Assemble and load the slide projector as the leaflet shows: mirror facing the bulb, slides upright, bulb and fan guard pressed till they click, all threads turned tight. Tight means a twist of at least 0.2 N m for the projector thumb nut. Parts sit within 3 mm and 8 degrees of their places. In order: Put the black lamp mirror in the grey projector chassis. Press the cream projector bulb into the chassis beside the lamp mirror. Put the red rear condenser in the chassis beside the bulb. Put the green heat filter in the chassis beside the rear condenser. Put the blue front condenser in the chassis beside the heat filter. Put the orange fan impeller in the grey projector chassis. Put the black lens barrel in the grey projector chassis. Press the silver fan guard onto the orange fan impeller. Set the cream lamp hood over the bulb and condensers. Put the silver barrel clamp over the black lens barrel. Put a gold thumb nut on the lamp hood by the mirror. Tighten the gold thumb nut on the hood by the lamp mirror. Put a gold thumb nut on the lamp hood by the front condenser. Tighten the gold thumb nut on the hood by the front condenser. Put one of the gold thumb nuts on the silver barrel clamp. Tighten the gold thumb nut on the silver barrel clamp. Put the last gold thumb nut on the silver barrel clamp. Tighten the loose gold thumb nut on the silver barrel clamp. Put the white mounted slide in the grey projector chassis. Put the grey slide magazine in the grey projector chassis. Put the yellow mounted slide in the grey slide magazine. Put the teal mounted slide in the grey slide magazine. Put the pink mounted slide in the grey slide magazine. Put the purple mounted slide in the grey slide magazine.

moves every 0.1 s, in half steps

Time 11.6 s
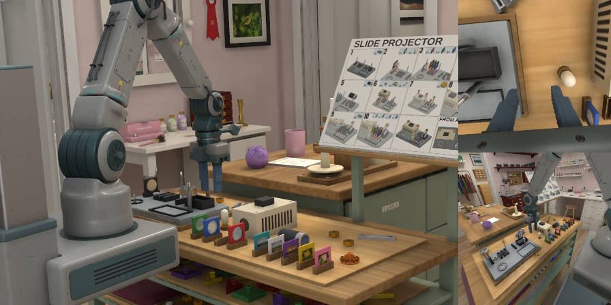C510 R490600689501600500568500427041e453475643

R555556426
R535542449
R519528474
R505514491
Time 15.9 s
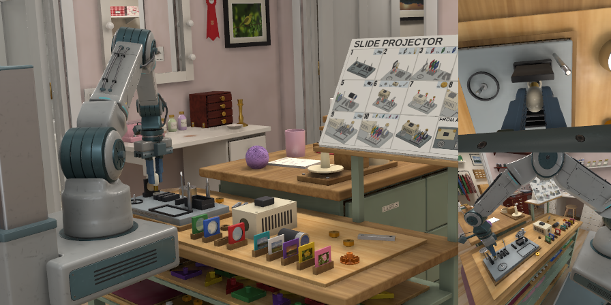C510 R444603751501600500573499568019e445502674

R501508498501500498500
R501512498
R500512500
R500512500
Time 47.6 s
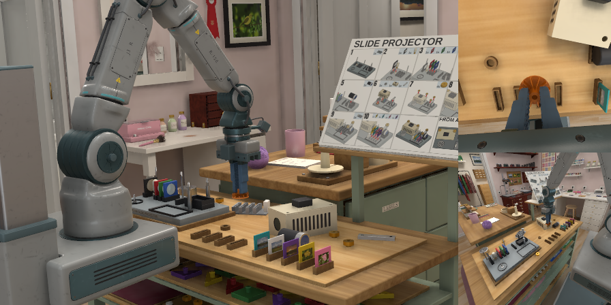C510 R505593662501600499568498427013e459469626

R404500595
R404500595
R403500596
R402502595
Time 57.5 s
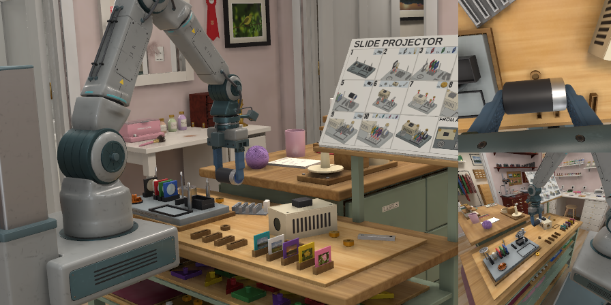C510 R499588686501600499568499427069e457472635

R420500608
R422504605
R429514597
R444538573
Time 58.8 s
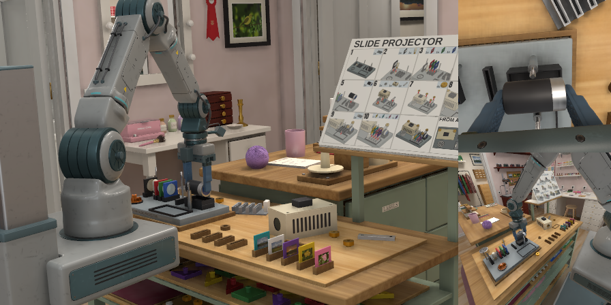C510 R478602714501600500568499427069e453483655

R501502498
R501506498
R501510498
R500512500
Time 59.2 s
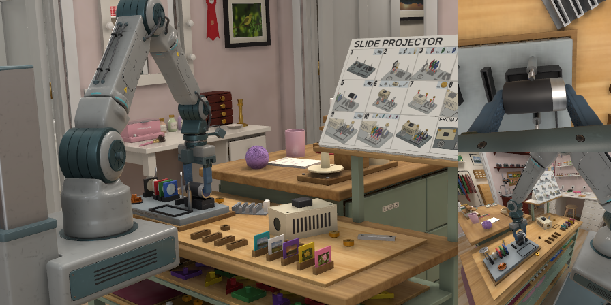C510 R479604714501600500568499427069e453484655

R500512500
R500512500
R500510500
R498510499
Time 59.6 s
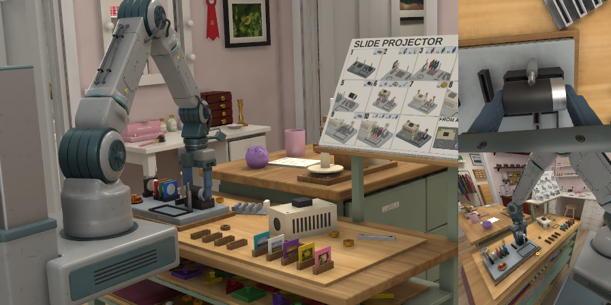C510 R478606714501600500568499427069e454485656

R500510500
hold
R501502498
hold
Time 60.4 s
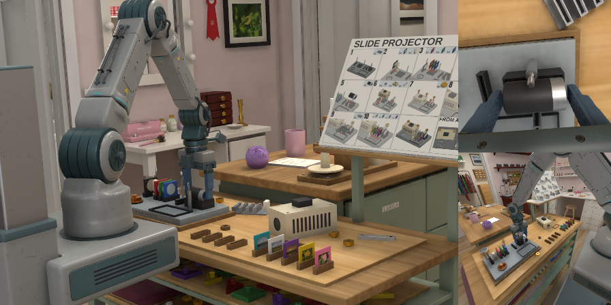C510 R478607714501600500568499426080e454486657

R500476500
R500450500
R499430504501498498500
R497422526503492497500
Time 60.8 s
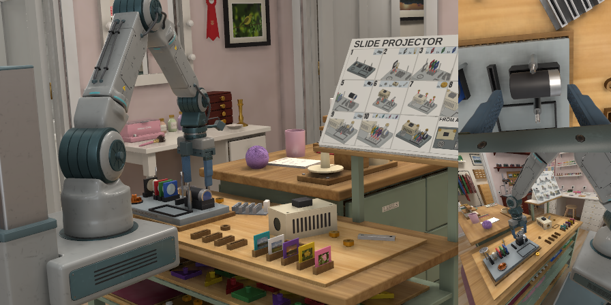C510 R478596714502600501568499427080e452481653

R490434552504488495500
R483460588505480494500
R478482613509474492500
R474496627511470491500
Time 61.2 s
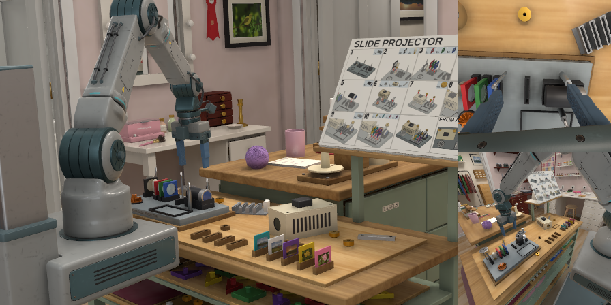C510 R475588733506600506579499438080e449483656

R473502631513468490500
R474516627515470492500
R476534621514472493500
R477556614512474495500
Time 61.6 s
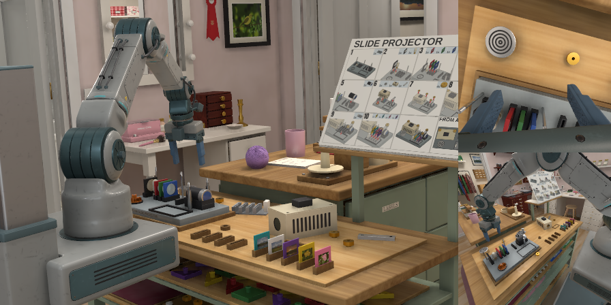C510 R469592759509598516590499456080e448496669

R479574605512476495500
R482582590512478495500
R484576575511482496500
R490556549507488498500
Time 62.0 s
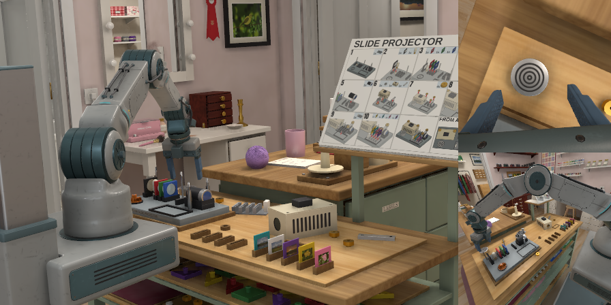C510 R465607776509597523595498469080e448515681

R497536526506494500500
R499516510
hold
hold
hold
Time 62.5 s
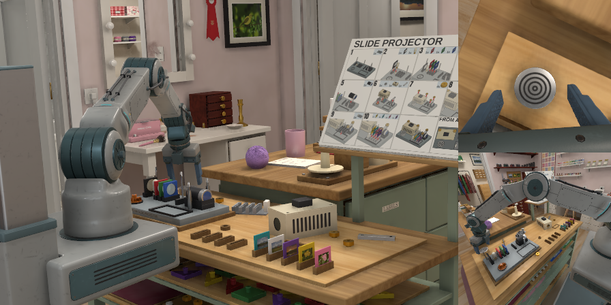C510 R465611778509596525595499470080e448520683

R503514503
R505528507
R504538508
R504534508
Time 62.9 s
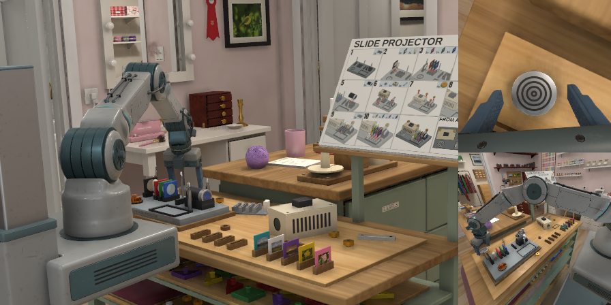C510 R466615779509596525595499470080e449524684

R502522504
R502510504500500500460
R502502501500500500460
R500502500500500500460
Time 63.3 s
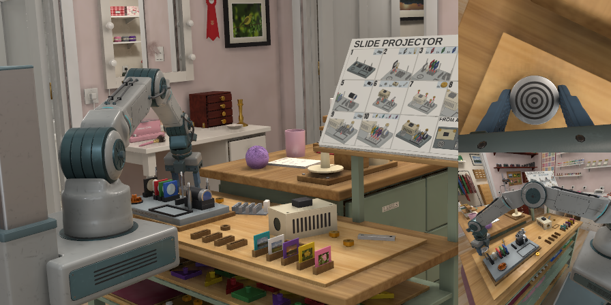C510 R466618780509596525596499470057e449527685

R500502500500500500490
R500500500500500500490
R498486499500500500490
R497466495
R487436484
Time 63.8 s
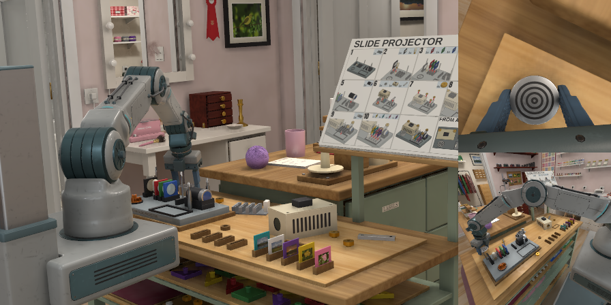C510 R466616780509596525595499470057e448525684

R475412471
R462394458
R454388449
R448394441
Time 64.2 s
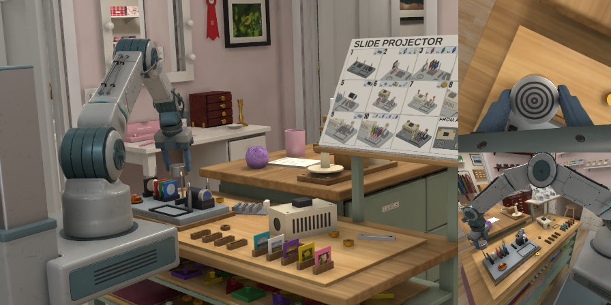C510 R459596772509596526595499470057e444506676

R442408433
R435442422
R426478414
R424522410
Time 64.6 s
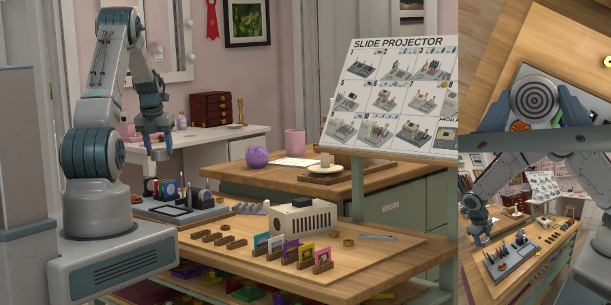C510 R446583757509596526595499470057e437488663

R426552414
R435574422
R445578435
R461566454
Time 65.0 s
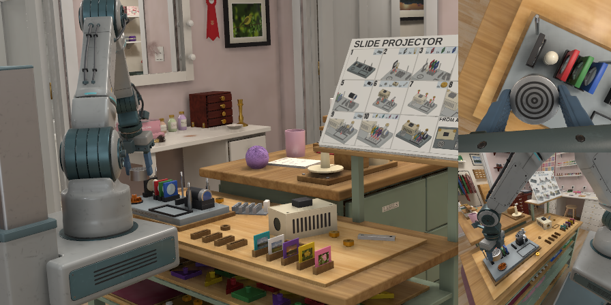C510 R432596741509596526595499470057e429483659

R476548472
R492524488
hold
hold
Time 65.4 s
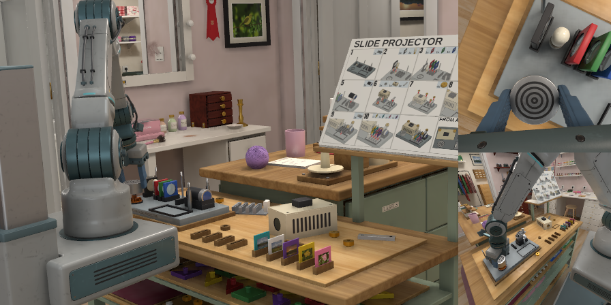C510 R429603738509596525595499470057e427484660

R498500499
R500504500
R500508500
R502510501
R500510500
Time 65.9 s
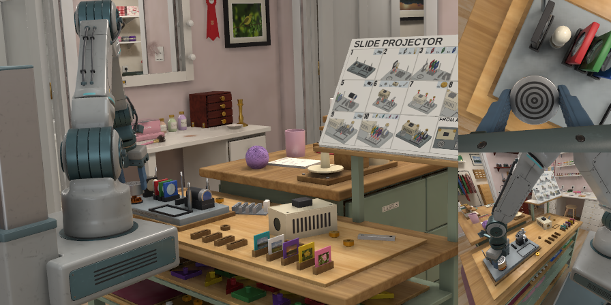C510 R429604738509596525595499470057e427485661

R500510500
R500512500
R500512500
R500512500
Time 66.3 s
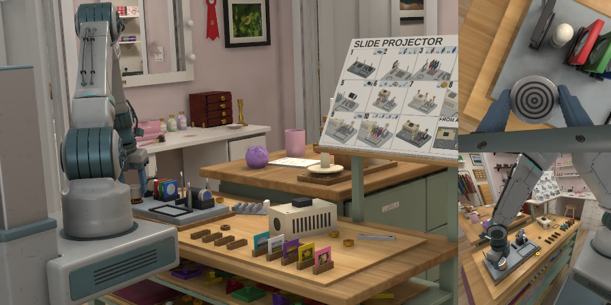C510 R429607738509596525596499470057e426486662

R498512499
R500512500
R501510498
R501510498
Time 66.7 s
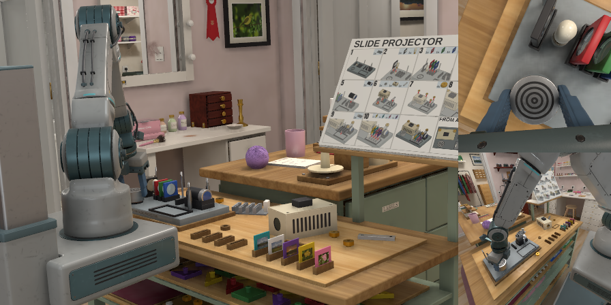C510 R429609738509596525596499470057e426488663

R501510498
R500512500
R500512500
R500516500
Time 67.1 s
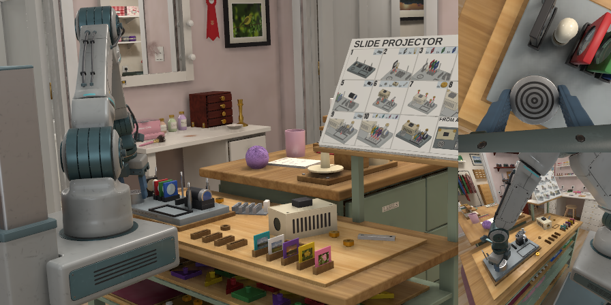C510 R429611738509596526596499470057e426489664

R500520500
R500526500
R500528500498500499500
hold
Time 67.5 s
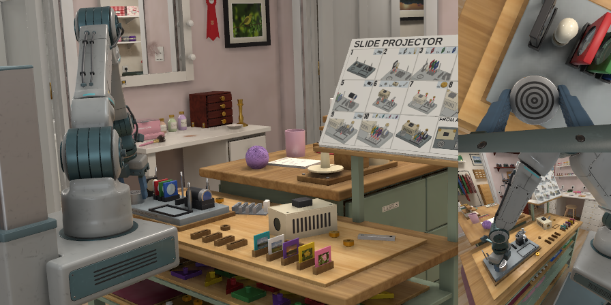C510 R429611738509596526595499470057e425489664

R500524497
R500520497
R500516497
R500510497
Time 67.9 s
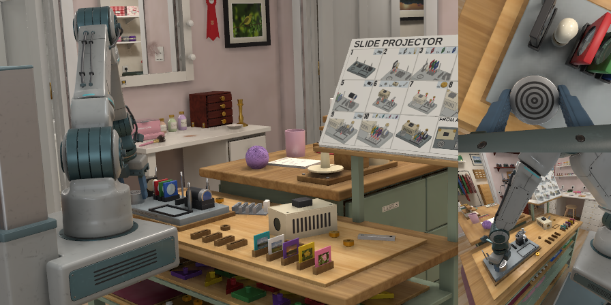C510 R429611738510596527595499470057e425489664

R500506497
R500504497
hold
hold
R500504497497500500513
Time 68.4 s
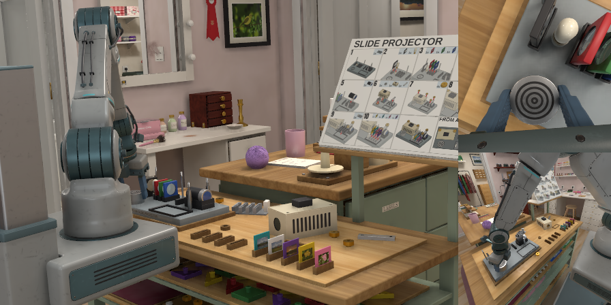C510 R429611738509596526595499470057e425489664

hold
R500494500
R500474500
R500442500
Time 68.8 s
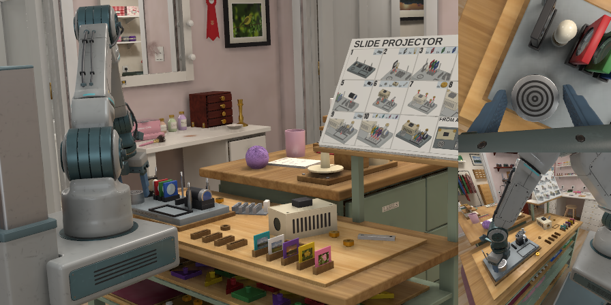C510 R429608738509596525595498470070e425488663

R504420498502502501500
R523414488503512500500
R548424475504524498500
R577452458505544497500
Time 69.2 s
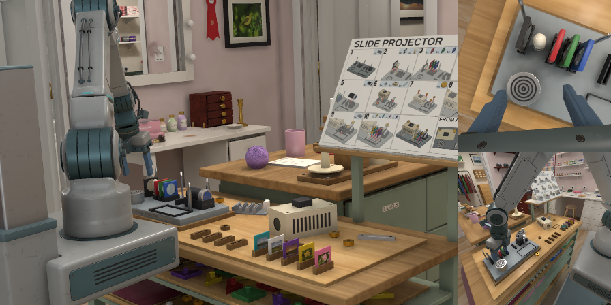C510 R436591734513596526591499459070e427479653

R602478445507560495500
R618496435505568494500
R623498431506570492497
R626498428506572492500
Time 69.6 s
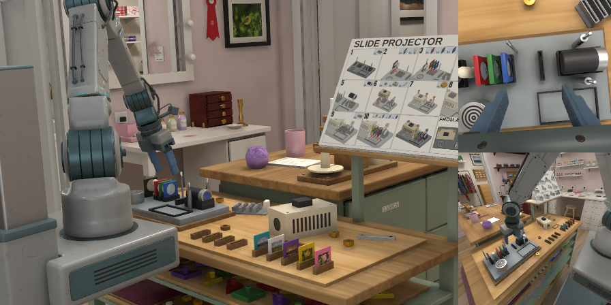C510 R460590721528594521562499422067e425475647

R624500427505572491500
R624500427503572490500
R624500427502572488500
R623500426502572488500
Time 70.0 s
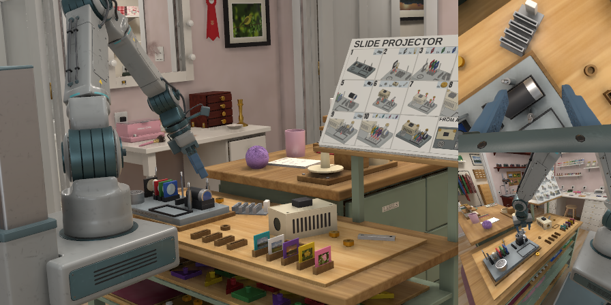C510 R485590706541591506515500401067e424476649

R621500424500570487500
R621502424498570487500
R620504426496572489500
R618506425496572489500
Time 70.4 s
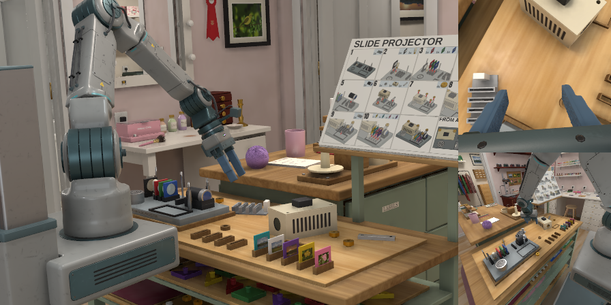C510 R510590690545587483465499406067e427483658

R617508423495570490500
R615510422495570490500
R613512425494570492500
R603514430492564494500
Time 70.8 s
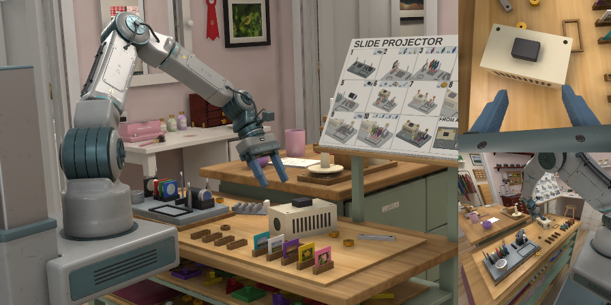C510 R533592675536584459425500434067e441495669

R587516440492556494500
R562516458495538496500
R533516476497520497500
R512510492498508499500
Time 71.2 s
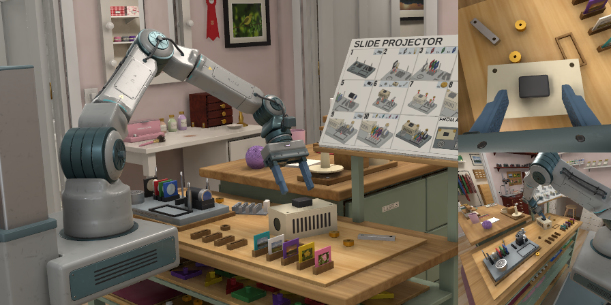C510 R544595667526581448411500454067e455505674

hold
hold
hold
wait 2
R504510493501500498500
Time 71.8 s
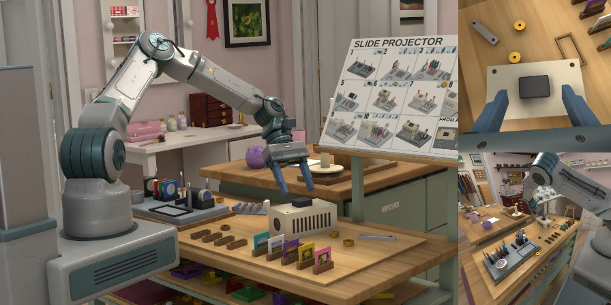C510 R544595667526581448411500455067e455506674

R509520486
R511528481
R510528482
R506520487
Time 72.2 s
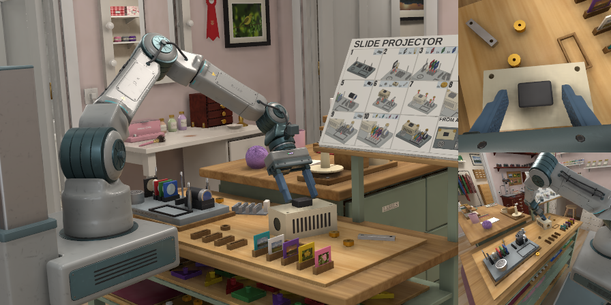C510 R546600664527581448411501455067e457508675

R504510493500498500460
R501502498500498500460
R500500500500500500460
R500500500500502500490
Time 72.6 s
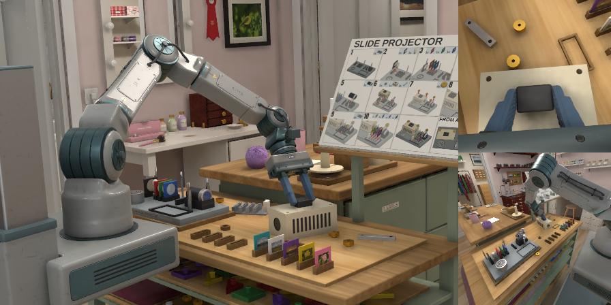C510 R546602663527581448411500454044e458509675

R500498500500500500490
R499488502500500500490
R496476505500498500500
R480458517500488500500
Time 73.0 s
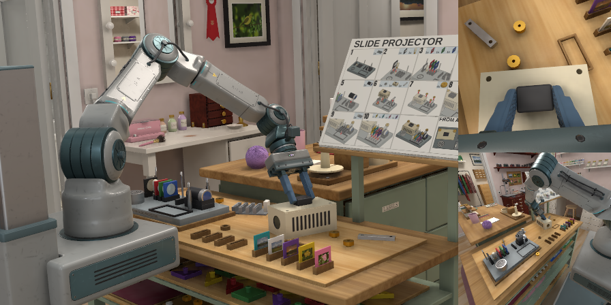C510 R546600664527581449411500454044e457508674

R460444535500476500500
R435438558500464500500
R417442574500454500500
R408448582500448500500
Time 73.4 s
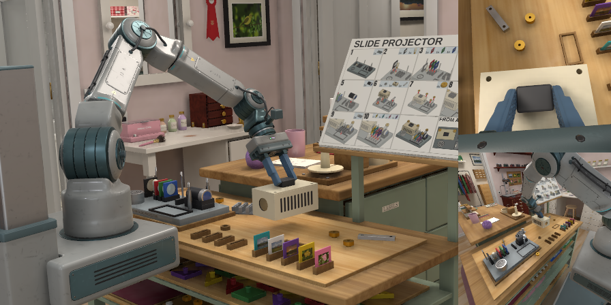C510 R534589674538581457425500434044e442497670

R405448582500448500500
R406448583500448500500
R405448585500446500500
R402448585500446500500
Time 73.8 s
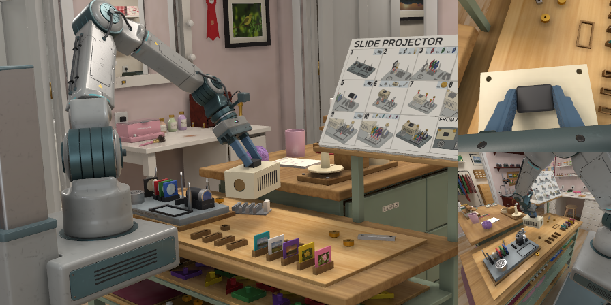C510 R515578691552581474455501411044e424486661

R402448585500448500500
R402450585500448500500
R401454586500446500500
R400464588500446500500
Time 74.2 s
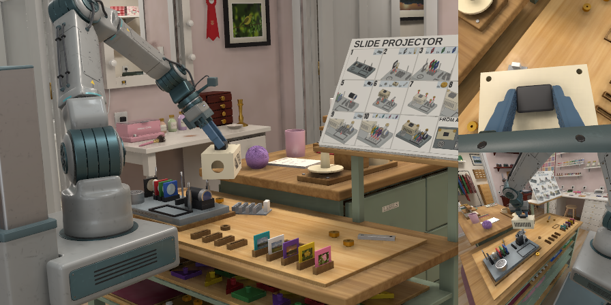C510 R495569709558581495491500400044e415478650

R398474590500444500500
R394486591500444500500
R391494592500444500500
R390502590500444500500
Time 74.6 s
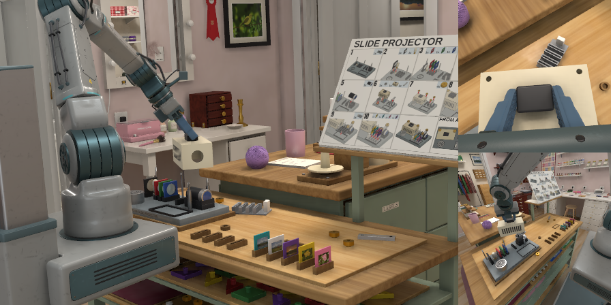C510 R473565728555581517530500405044e410476646

R391508589500444500500
R400516581500448500500
R414524568502456501500
R443524546502470501500
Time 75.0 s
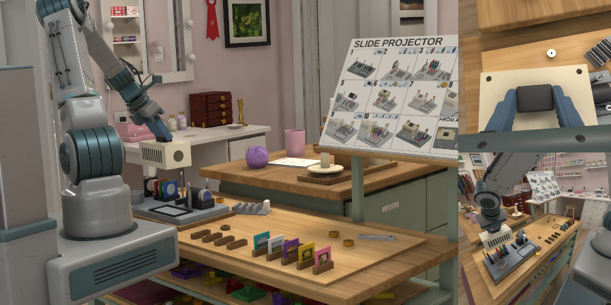C510 R452569744546581536562499422044e409478648

R469518524500482500500
R491508508
hold
hold
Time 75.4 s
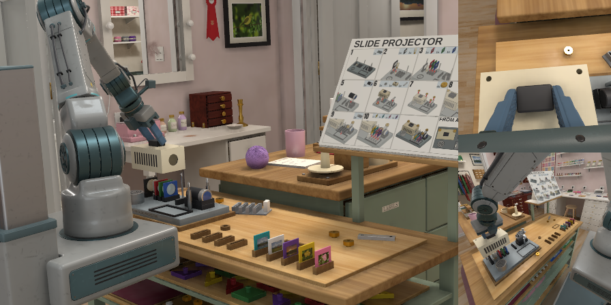C510 R448572748543582539568499427044e408480650

hold
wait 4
R501506498
R501518498503500500500
R500536497
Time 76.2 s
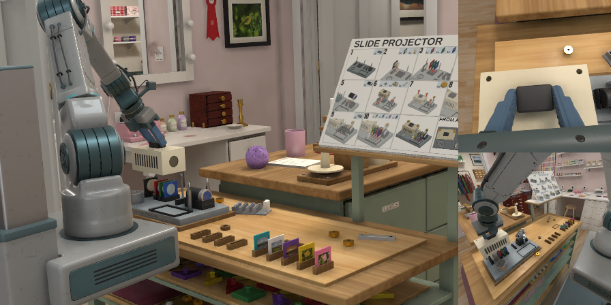C510 R448574748543581540568500427044e408480651

R500546497
R500552497
R501554498
R498544499
